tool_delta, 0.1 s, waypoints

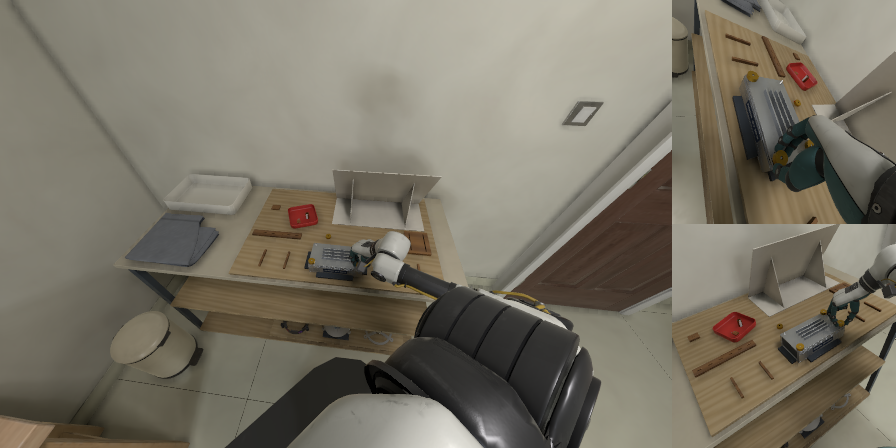R 84 681 460, 0 100 0, -60 0 80, 15, tips 15 32 124, 25 62 126, 6 63 125, -10 41 57, -21 41 52. Base. Head -39 45. Camera 760, 0 71 70, 100 0 0

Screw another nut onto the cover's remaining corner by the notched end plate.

R500499499501500552485t504514495i498489497m500492497r499501499l500500500 B500500500 E502500
